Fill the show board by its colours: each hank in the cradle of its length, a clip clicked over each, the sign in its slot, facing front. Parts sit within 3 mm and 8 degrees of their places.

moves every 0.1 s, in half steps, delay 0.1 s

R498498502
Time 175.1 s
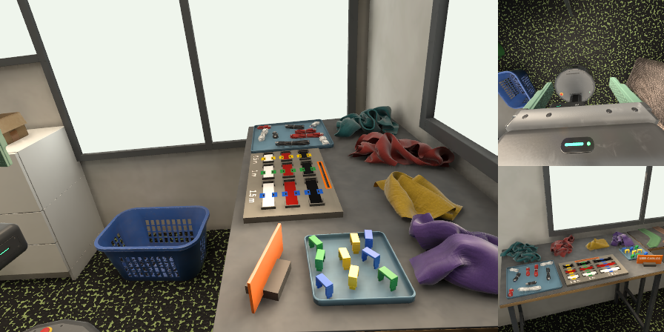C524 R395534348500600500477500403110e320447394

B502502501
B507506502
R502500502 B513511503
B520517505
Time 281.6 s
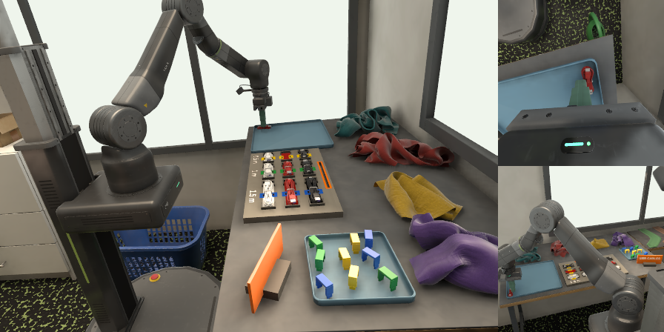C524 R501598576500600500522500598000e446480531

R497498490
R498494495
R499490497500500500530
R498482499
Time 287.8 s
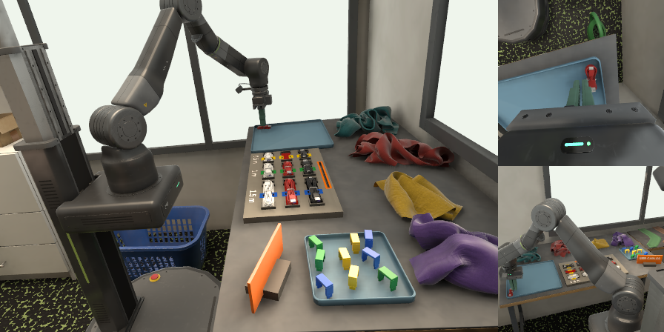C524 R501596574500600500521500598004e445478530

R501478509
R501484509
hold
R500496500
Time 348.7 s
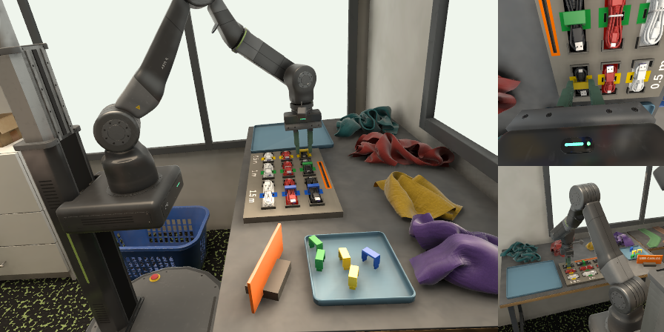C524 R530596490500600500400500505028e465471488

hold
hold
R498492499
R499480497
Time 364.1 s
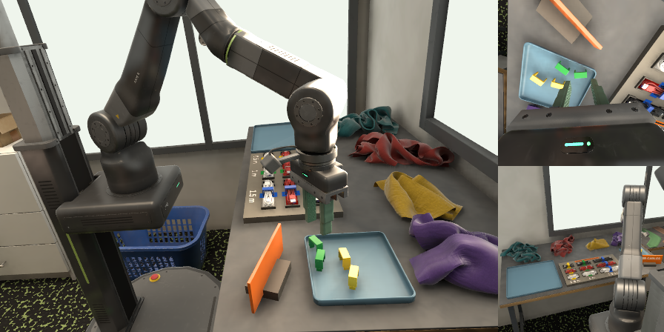C524 R519588378499600500459500591038e463476429

hold
hold
R499504502
R497512501501502498500
R497522503
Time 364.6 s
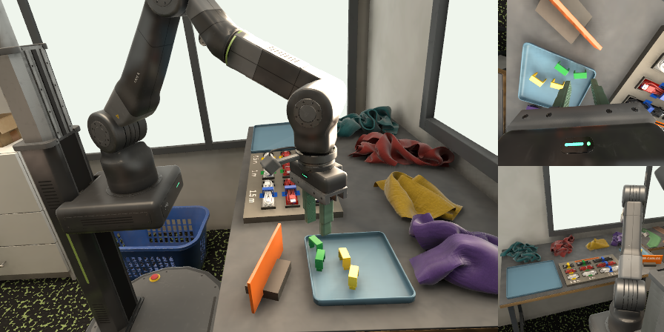C524 R519589378500600500459500591038e464476429

R497528503498502499500
R497530503
R497528501500500500462
R497516501
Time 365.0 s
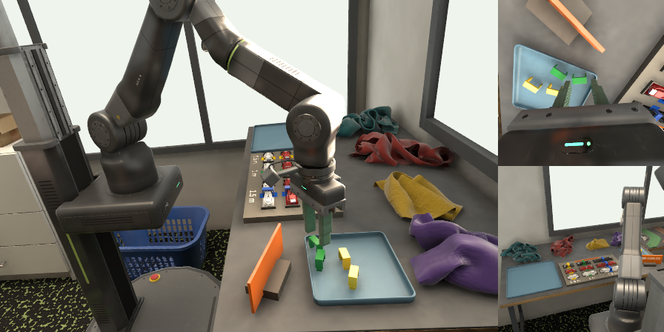C524 R519595378500600500460500592038e465478428

R499506502
R499500502
hold
hold
hold
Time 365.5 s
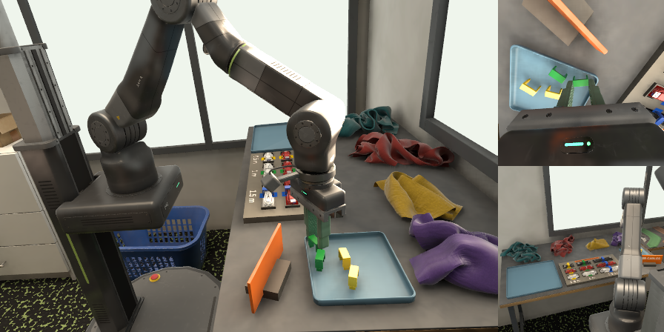C524 R519597378500600500460500592028e466480428

hold
R499486502
R499468504
R498452510500496500500
R496448522500490500500
R495458547500480500500
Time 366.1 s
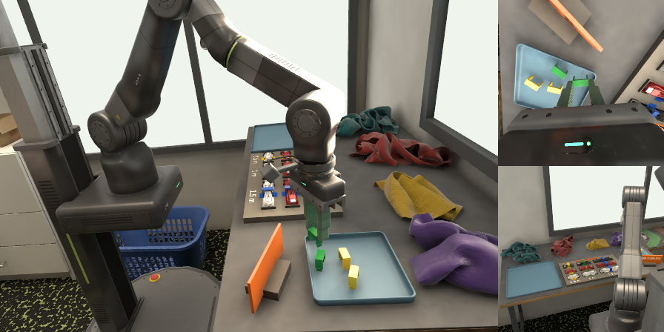C524 R519591379500600500459500591028e464477429

R495472573500472500500
R494486592500468500500
R493494600500468500500
R492498602500468500500
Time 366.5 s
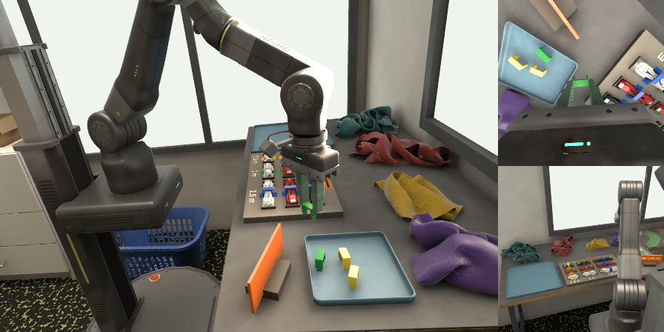C524 R518585393500600500442500581028e460469439

R492498602500468500500
R492498602502466501500
R493498600502466501500
R493500600500468500500
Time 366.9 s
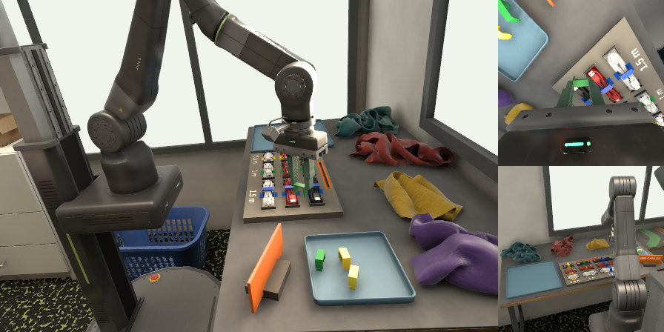C524 R517585416500600500423500564028e457464450

R493498600500468500500
R492498602502466501500
R493498600503466499500
R493502595500468500500
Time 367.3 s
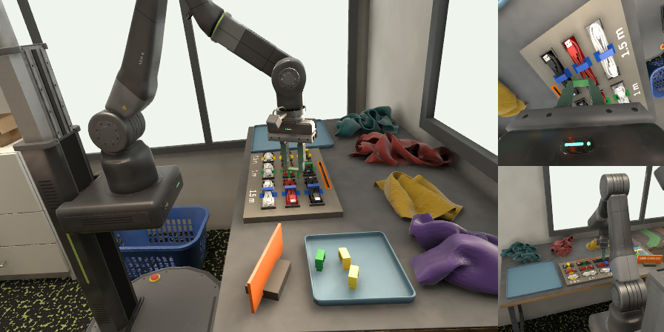C524 R516585438500600500409500542028e454461462

R494502592500468500500
R496504580502470501500
R493506566502472501500
R493506547501478498500
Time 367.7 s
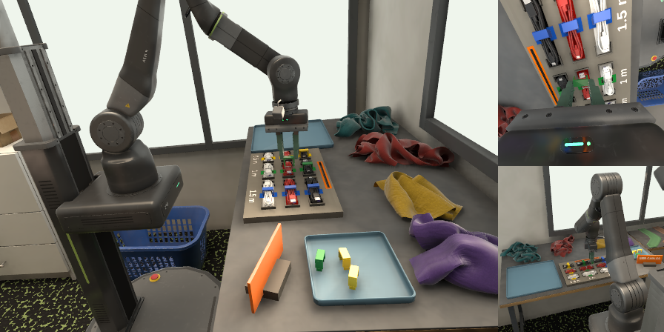C524 R515585458500600500402500519028e452460471

R496504533501484498500
R498502518500490500500
R499500508
hold
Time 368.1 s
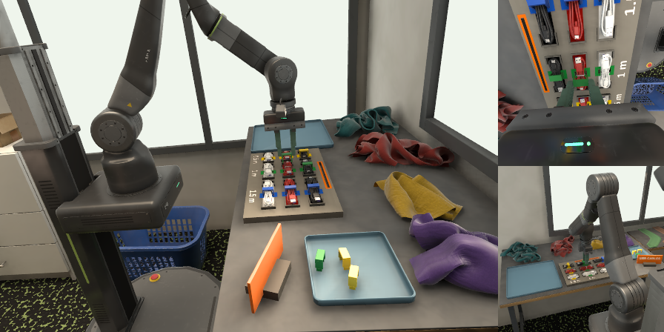C524 R514587466500600500400500506028e452460475

hold
hold
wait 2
R497498497
hold
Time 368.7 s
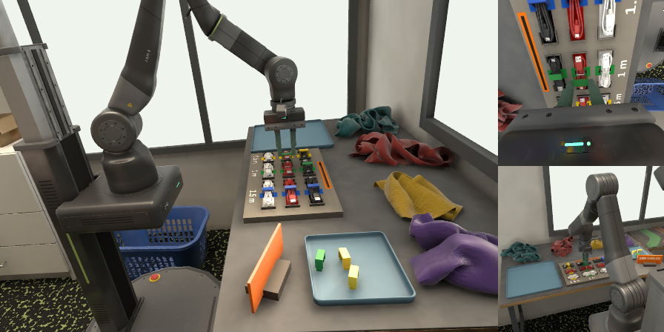C524 R514587466500600500400500505028e452460475

R499500497
hold
hold
R498508499
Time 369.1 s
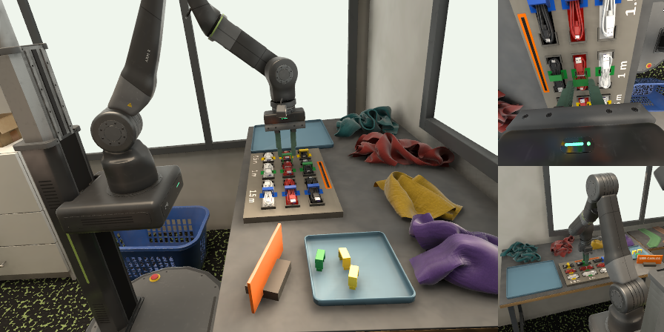C524 R514587466500600500400500505028e452460475

R498518499
R497522501
R496522500
R498518499
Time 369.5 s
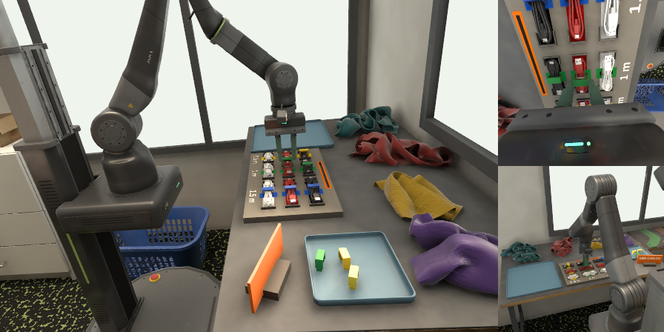C524 R514591466500600500400500506028e455461475

R498514499
R498512499
R498510499
R498506499
